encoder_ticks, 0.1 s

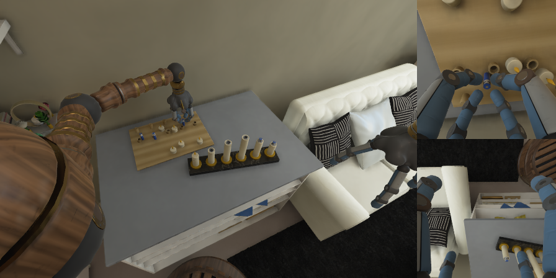R joints 68 98 -93 120 95 -83 -38, 584 -339 279, 2 -1 -100, 0 100 -1, 195, tips 0 -110 179, 109 0 179, 0 109 179, -109 0 179. L joints 54 73 -92 74 74 -83 14, 766 451 66, 0 0 -100, -99 13 0, 27, tips 0 23 179, 23 0 179, 0 -23 179, -24 0 179. Torso joints 386. Base. Head 22 50. Camera 109 29 806, 59 24 -77, 37 -93 0
2817,3163,995,3413,3124,1099,1617,195,0,-110,179,109,0,179,0,109,179,-109,0,179,2662,2879,998,2887,2895,1105,2205,27,0,23,179,23,0,179,0,-23,179,-24,0,179,386,0,0,2048,2298,2618

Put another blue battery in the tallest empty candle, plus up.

2817,3163,995,3413,3124,1099,1617,195,0,-110,179,109,0,179,0,109,179,-109,0,179,2662,2873,995,2882,2889,1111,2203,18,0,20,179,19,0,179,0,-18,179,-19,0,179,386,0,0,2048,2298,2618
